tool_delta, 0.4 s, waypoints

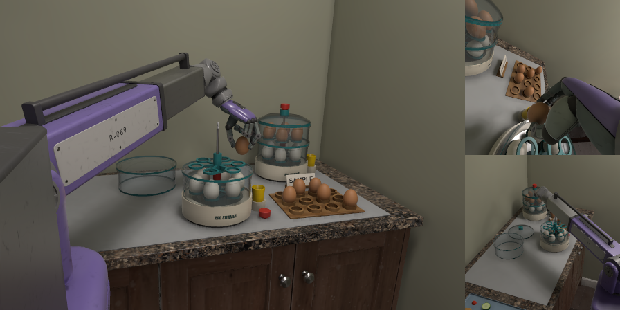R 39 250 1005, 1 100 0, 98 -1 -19, 36, tips 15 18 122, 24 69 123, 6 69 123, -8 29 65, -17 31 57. Base. Camera 440, 1 27 96, 100 -3 0

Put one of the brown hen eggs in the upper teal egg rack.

R481405491501499498485t501510498i499494499m500496499r500500499l501500500 B500500500
